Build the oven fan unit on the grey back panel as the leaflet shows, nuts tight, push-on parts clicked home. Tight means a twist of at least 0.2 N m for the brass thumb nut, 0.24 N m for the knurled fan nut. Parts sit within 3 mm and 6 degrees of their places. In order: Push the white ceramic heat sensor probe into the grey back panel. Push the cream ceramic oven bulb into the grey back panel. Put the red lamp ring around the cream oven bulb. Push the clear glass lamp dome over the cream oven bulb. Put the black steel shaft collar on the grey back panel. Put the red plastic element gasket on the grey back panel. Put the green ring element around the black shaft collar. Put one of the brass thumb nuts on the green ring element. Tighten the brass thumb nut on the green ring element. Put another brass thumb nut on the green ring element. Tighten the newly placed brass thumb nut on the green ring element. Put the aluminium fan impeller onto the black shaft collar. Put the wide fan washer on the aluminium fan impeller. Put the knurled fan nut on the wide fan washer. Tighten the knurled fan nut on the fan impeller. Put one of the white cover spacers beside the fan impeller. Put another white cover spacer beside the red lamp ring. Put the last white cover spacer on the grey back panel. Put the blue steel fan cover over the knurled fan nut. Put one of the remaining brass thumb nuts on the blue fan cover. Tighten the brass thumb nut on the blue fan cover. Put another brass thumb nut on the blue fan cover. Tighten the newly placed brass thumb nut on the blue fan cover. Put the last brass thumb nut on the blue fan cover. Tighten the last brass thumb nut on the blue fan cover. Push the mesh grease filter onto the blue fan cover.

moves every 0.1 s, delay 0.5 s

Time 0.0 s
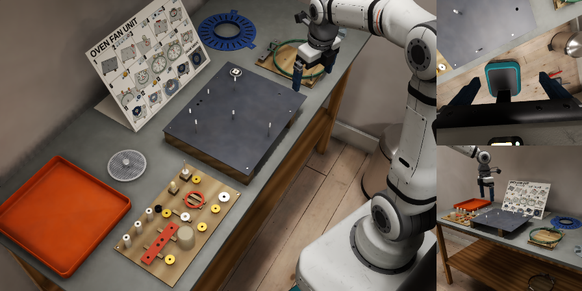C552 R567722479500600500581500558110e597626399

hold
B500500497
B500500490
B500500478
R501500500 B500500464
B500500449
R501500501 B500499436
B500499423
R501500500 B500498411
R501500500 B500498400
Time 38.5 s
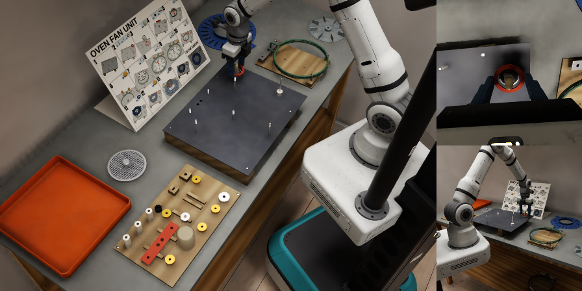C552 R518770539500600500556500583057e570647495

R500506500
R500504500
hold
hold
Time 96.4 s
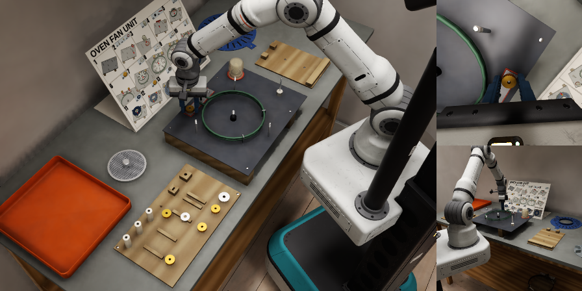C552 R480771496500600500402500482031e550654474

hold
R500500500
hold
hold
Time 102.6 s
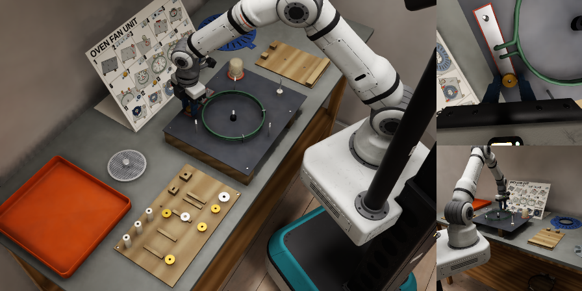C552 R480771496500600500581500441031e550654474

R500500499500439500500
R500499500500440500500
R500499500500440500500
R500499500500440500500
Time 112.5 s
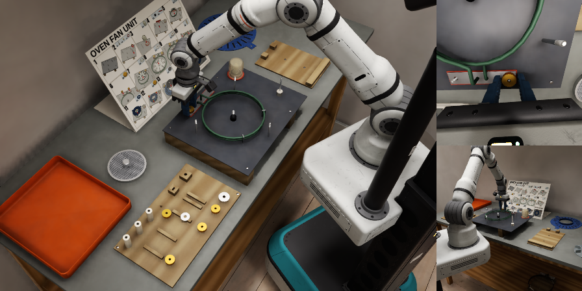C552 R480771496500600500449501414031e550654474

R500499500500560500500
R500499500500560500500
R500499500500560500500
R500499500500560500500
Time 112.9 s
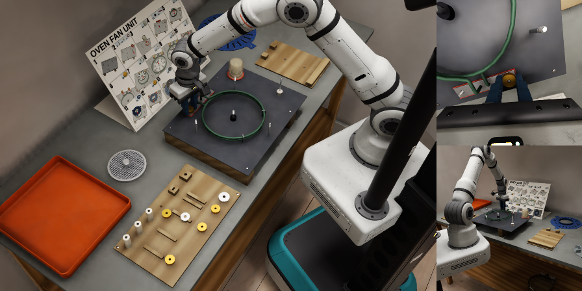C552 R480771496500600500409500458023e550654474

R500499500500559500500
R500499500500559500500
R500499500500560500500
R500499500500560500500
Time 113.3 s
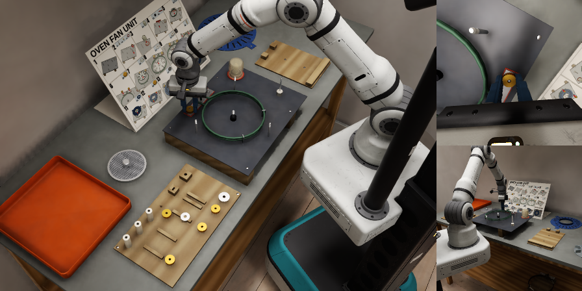C552 R480771496500600500404500529023e550654474

R500499500500560500500
R500499500500560500500
R500499500500560500500
R500499500500560500500
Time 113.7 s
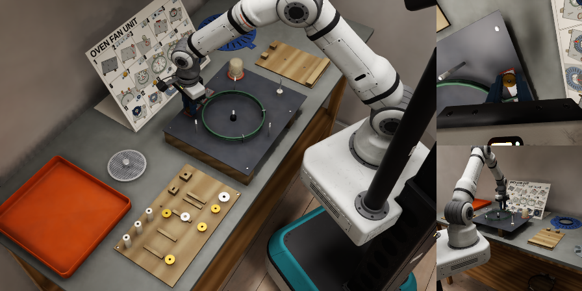C552 R480771496500600500456500590023e550654474

R500499500500560500500
R500499500500560500500
R500499500500560500500
R500499500500560500500
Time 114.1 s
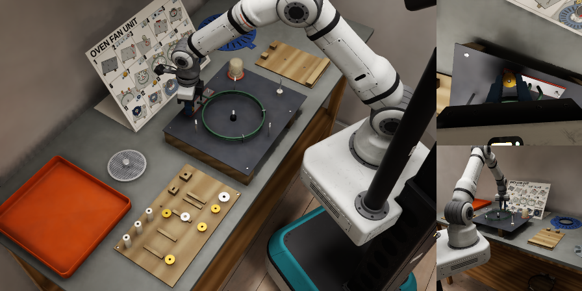C552 R480771496500600500536500593023e550654474

R500499500500560500500
R500499500500560500500
R500499500500560500500
R500499500500557500500
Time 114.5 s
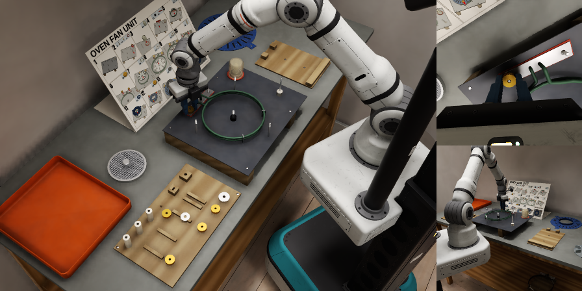C552 R480771496500600500593500536023e550654474

R500499500500539500500
hold
hold
hold
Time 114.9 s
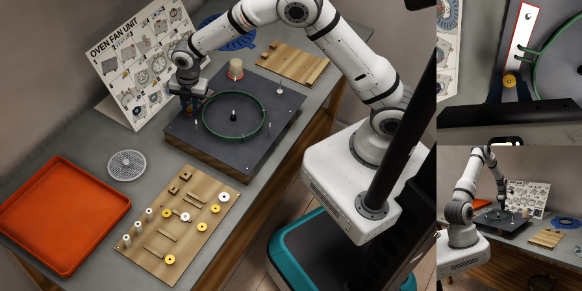C552 R480771496500600500591500458023e550654474

R500499500500508500500
R500499500500514500500
R500499500500512500500
R500499500500506500500
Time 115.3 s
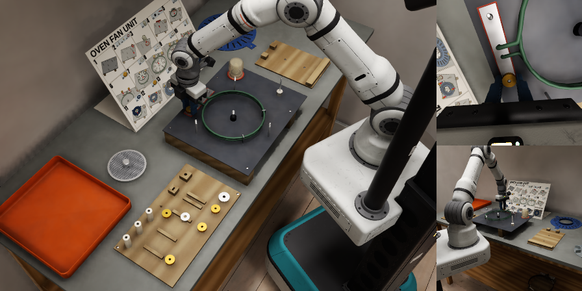C552 R480771496500600500572500430025e550654474

hold
hold
R500499500500500500510
hold
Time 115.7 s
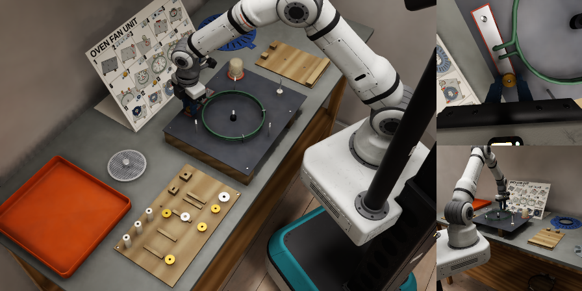C552 R480771496500600500562500422025e550654474

hold
hold
hold
hold
hold
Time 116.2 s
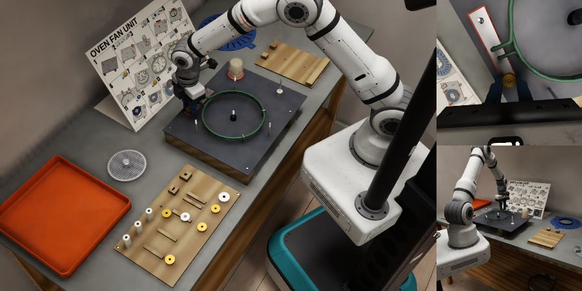C552 R480771496500600500561500421030e550654474

hold
R500501500
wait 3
R501489499
R501478497500499500503
R503465489500497500500
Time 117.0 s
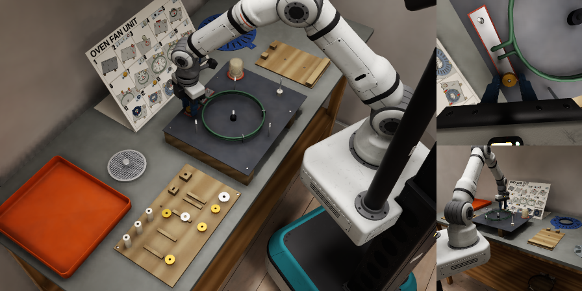C552 R480771496500600500561500421035e550654474

R505461480500493500500
R509464468500488500500
R512472458500483500500
R513484451500481500500
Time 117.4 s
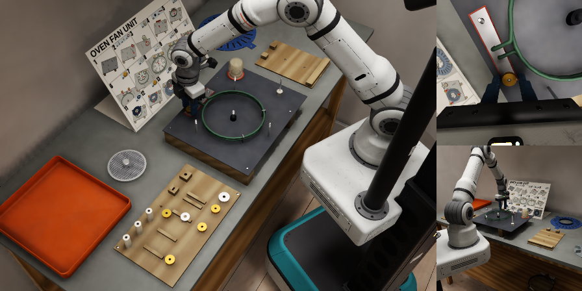C552 R480767496500600500561500421035e552652474

R513493448500481500500
R514501447500481499500
R514505447500480499500
R514510447499480500500
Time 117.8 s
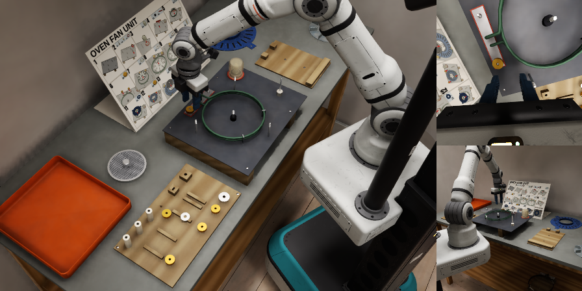C552 R483754484500600500573500431038e559644466

R514514448499481500500
R514517449499481500500
R513519450500481500500
R513522452500480500500
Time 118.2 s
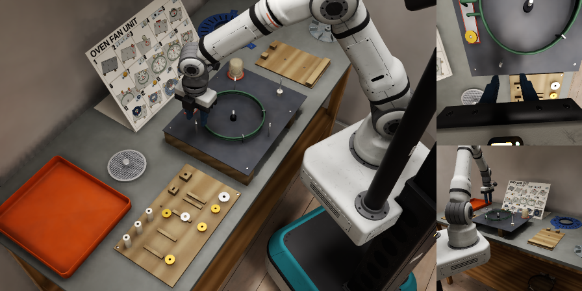C552 R488753463500600501588500453038e564640457

R513524453500480500500
R512527454499481500500
R511529456499482500500
R510530463499483500500
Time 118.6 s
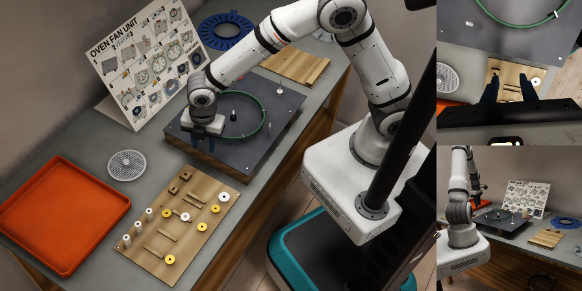C552 R493759442500600500598500478038e564640448

R508528470500485500500
R506523479500490500500
R503517487499495500500
R501509494499498500500
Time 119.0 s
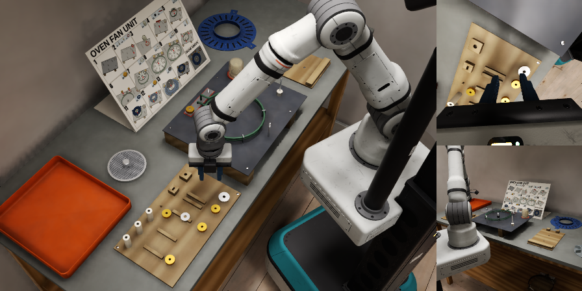C552 R498770424500600500600500505038e560643438

hold
hold
hold
hold
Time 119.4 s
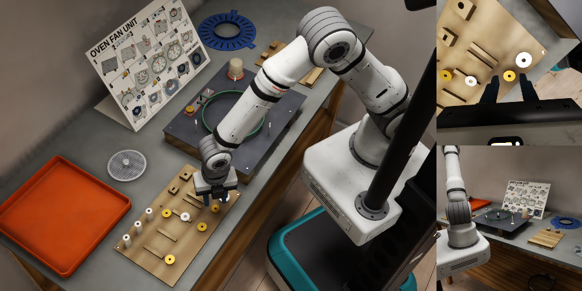C552 R500780414500600500598500520038e556648432

hold
R501507500
R501513500
R500517500
R500514500
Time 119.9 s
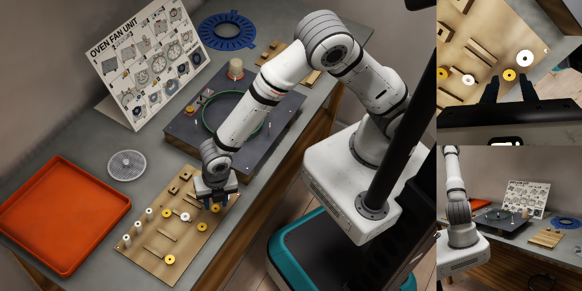C552 R500780414500600500598500521038e555648432

R500508501
hold
R500500500
R500500500500500500475
hold
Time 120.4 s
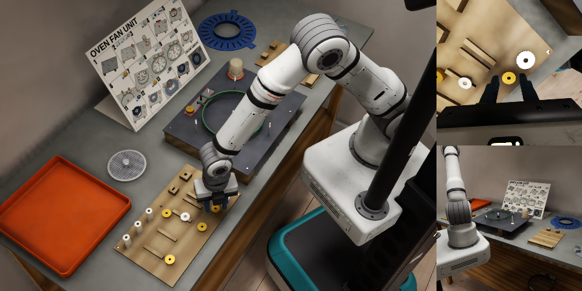C552 R500785414500600500598500521038e552651431

R500500500
hold
hold
hold
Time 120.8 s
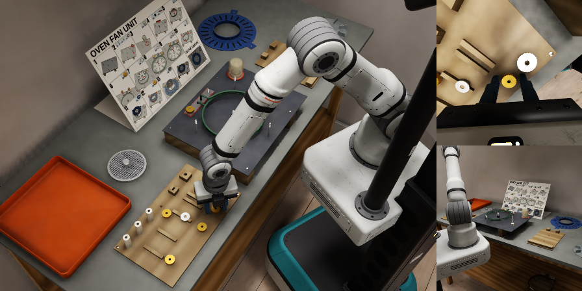C552 R500787414500600500598500521038e552652431

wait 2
R500490501
R500479504
R499467514500497500500
R499463526500494500500
R497465536500488500500
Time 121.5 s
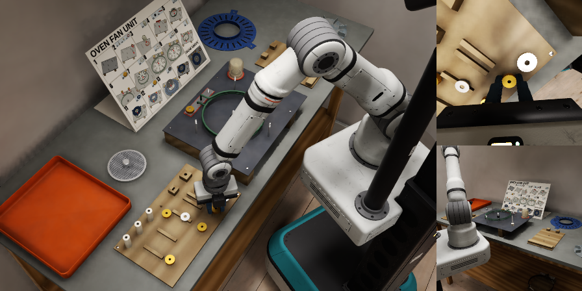C552 R500787414500600500598500521025e552652431

R497471540500483500500
R497476543501479499500
R497480545501479499500
R497482547501479500500
